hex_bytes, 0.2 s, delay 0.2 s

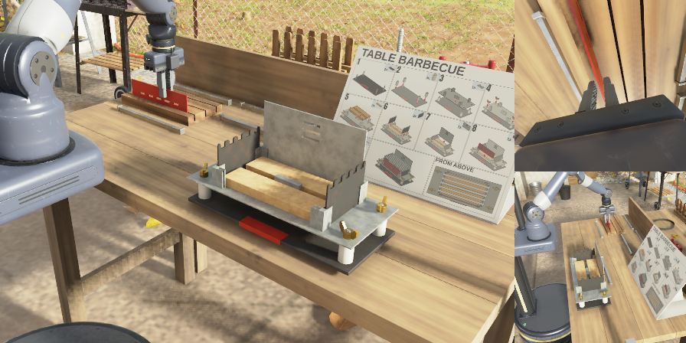R -253 512 1515, 0 100 0, 63 0 78, 16. Base. Camera 582, 1 45 89, 100 -2 0

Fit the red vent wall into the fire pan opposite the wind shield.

7FE802806800800800DAD800800800
